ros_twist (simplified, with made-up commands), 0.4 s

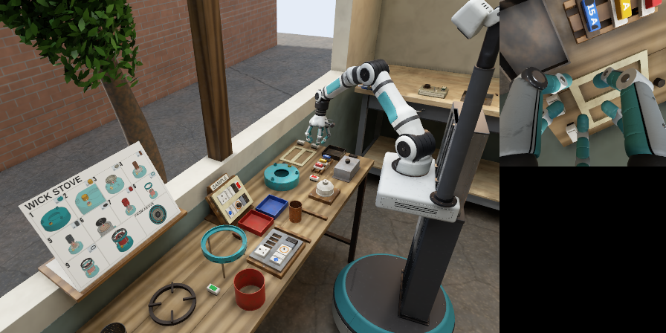R 539 -351 86, 4 22 -97, 100 8 6, 56, tips 0 -36 147, 34 -11 146, 21 29 147, -21 29 147, -35 -11 146. Base. Camera 156 1370 1056, 36 -76 -54, -92 -39 -5

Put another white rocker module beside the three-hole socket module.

twist: {linear: {x: 0.047, y: -0.128, z: -0.061}, angular: {x: 0.06, y: -0.01, z: 0.00}}
gripper: {position: 0.056}
thumb: {thumb_x: 0.000, thumb_y: 0.000, thumb_z: 0.000}
index: {index_x: 0.000, index_y: 0.000, index_z: 0.000}
middle: {middle_x: 0.000, middle_y: 0.000, middle_z: 0.000}
ring: {ring_x: 0.000, ring_y: 0.000, ring_z: 0.000}
little: {little_x: 0.000, little_y: 0.000, little_z: 0.000}
cmd_vel: {linear: {x: 0.000, y: 0.000}, angular: {z: 0.000}}
